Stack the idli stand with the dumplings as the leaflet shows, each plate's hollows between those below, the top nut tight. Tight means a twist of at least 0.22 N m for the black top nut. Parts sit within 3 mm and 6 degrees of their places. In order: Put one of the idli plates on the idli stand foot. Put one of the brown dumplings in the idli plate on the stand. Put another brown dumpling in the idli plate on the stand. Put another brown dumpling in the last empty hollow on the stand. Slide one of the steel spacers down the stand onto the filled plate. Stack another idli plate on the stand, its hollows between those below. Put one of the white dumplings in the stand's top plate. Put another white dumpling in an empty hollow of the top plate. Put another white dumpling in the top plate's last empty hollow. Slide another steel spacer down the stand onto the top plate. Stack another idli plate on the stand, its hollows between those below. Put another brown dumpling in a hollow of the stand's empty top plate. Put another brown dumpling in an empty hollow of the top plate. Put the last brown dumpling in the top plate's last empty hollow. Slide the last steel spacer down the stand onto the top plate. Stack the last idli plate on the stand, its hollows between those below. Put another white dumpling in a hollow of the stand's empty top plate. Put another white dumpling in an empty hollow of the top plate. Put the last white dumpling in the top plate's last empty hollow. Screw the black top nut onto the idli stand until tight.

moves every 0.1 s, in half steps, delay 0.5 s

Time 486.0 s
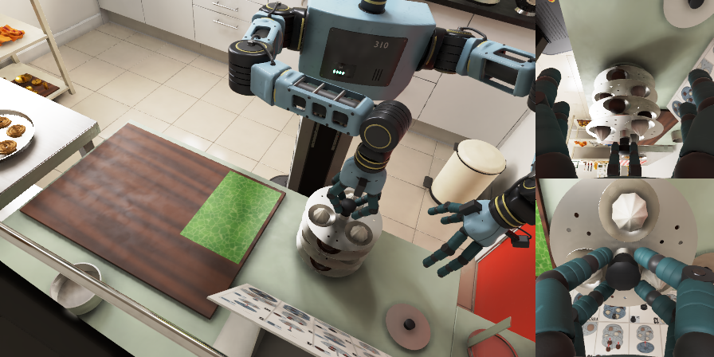C549 R557644358500600500592500462023t519480631i519519631m481519631r481481631e501598410 L602647341465593514463500407112t519566631i519434631m481434631r481566631e658590400

R499498503500430500500
R499500503500392500500
R499500503500372500500
R499500503500368500500
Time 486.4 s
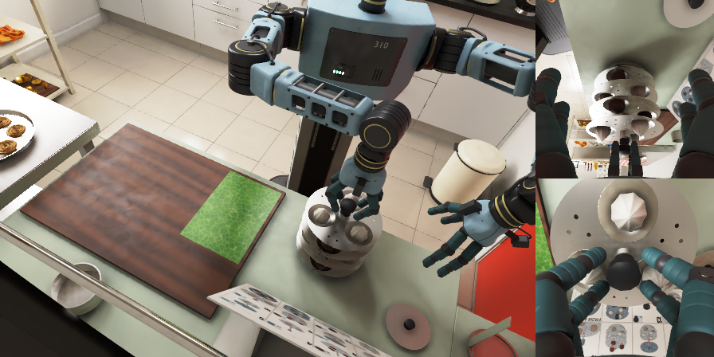C549 R557644358500600500592500461031t519476631i519523631m481523631r481476631e500598410 L602647341465593514463500407112t519566631i519434631m481434631r481566631e659590400

R499498503500366500500
R497498502500366500500
R497498502500366500500
R497498502500366500500
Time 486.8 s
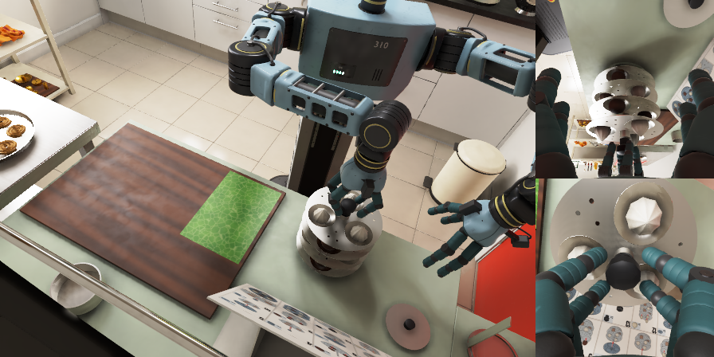C549 R557644358500600500600500504030t519477631i519523631m481523631r481477631e500598410 L602647341465593514463500407112t519566631i519434631m481434631r481566631e659590400

R499500503500366500500
R499500503499366498500
R499500503499366498500
R499498503497366499500
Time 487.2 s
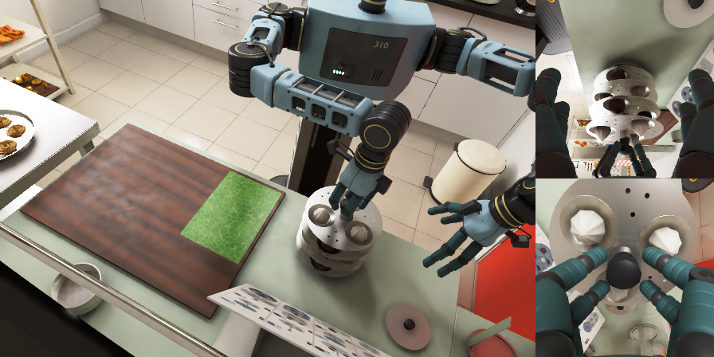C549 R557644358500600500564500577030t519477631i519523631m481523631r481477631e501599409 L602647341465593514463500407112t519566631i519434631m481434631r481566631e659590400

R499498503498366501500
R499498503500366500500
R498500504500366500500
R498500504499366498500
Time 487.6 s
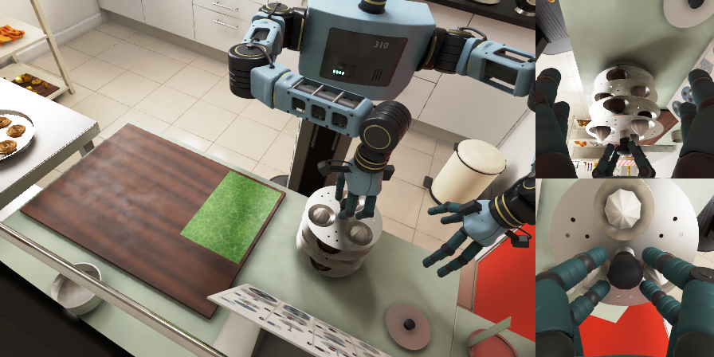C549 R557644358500600500487500599030t519477631i519523631m481523631r481477631e501599409 L602647341465593514463500407112t519566631i519434631m481434631r481566631e659590400

R498500504499366498500
R498498501500366500500
R498498501500366500500
R499498503500366500500
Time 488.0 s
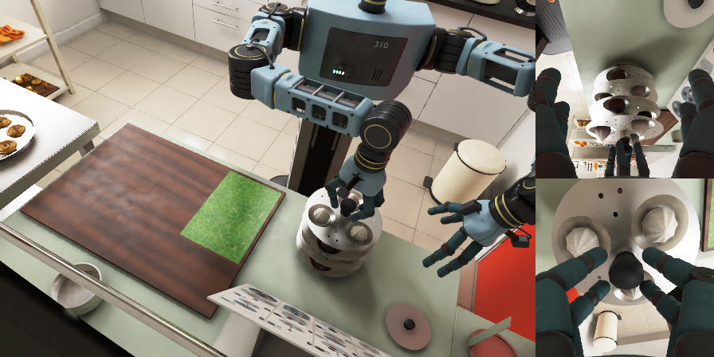C549 R557644358500600500418500557030t519477631i519523631m481523631r481477631e501600409 L602647341465593514463500407112t519566631i519434631m481434631r481566631e659590400

R499498503499366498500
R498498504499368498500
R497500502500368500500
R498500504500366500500t500505500i500491500m500496500r500505500
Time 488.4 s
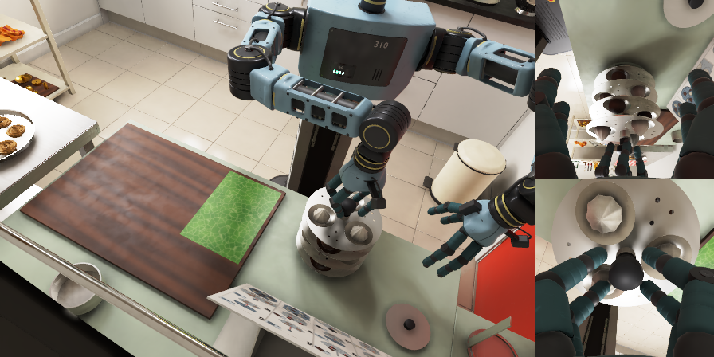C549 R557644358500600500405500468030t519477631i519523631m481523631r481477631e501600409 L602647341465593514463500407112t519566631i519434631m481434631r481566631e659590400

R499500503500366500500
R499498503500366500500t500505500i500496500m500496500r500505500
R499498503500366500500t500505500i500496500m500496500r500505500
R499498503500392500500t500505500m500496500r500505500
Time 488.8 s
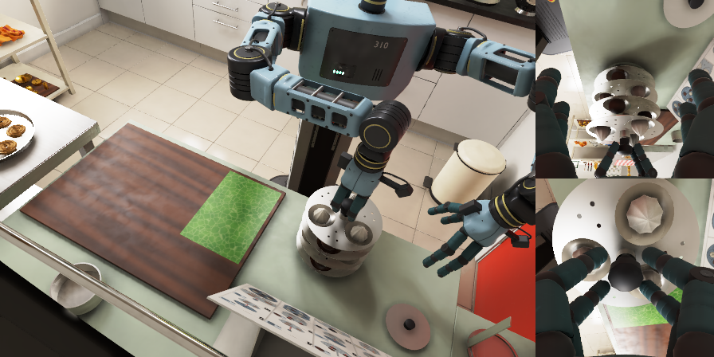C549 R557644358500600500450500413030t519477631i519523631m481523631r481477631e501601409 L602647341465593514463500407112t519566631i519434631m481434631r481566631e659590400

R499500503500438500500m500496500
R498500501500502500500t500501499i500499500m500499500r500502499
R498500501500568500500t500503498i500495498m500495498r500507497
R498500501500612500500t500506498i500491497m500491497r500511496
